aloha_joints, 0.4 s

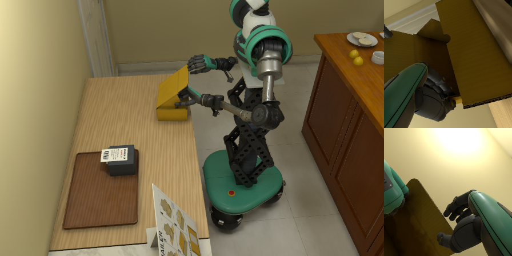R joints -37 18 -36 134 54 22 -93, 323 -18 1089, 94 3 -35, 30 47 83, 32, tips 15 23 124, 21 70 125, 4 70 125, -13 71 122, -27 73 109. L joints 11 58 -64 122 -71 -35 38, 411 105 987, 96 12 -25, -16 97 -17, 0, tips 14 -34 123, 21 -45 122, 5 -48 124, -12 -49 119, -27 -49 108. Torso joints 398. Base. Camera 474 1592 2126, -7 -75 -66, -100 9 0
[0.196, 1.013, -1.120, 2.135, -1.241, -0.609, 0.669, 0.00, 0.014, -0.034, 0.123, 0.021, -0.045, 0.122, 0.005, -0.048, 0.124, -0.012, -0.049, 0.119, -0.027, -0.049, 0.108, -0.654, 0.309, -0.632, 2.341, 0.937, 0.376, -1.619, 0.33, 0.015, 0.023, 0.124, 0.021, 0.070, 0.125, 0.004, 0.070, 0.125, -0.013, 0.071, 0.122, -0.027, 0.073, 0.109, 0.398, 0.000, 0.000, 0.000]

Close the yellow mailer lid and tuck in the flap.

[0.196, 1.013, -1.119, 2.136, -1.239, -0.610, 0.671, 0.00, 0.020, -0.066, 0.108, 0.019, -0.026, 0.109, 0.005, -0.041, 0.120, -0.011, -0.045, 0.117, -0.027, -0.048, 0.108, -0.590, 0.295, -0.684, 2.340, 1.079, 0.426, -1.625, 0.34, 0.015, 0.023, 0.124, 0.021, 0.070, 0.125, 0.004, 0.071, 0.125, -0.013, 0.071, 0.122, -0.027, 0.072, 0.109, 0.397, 0.000, 0.000, 0.000]
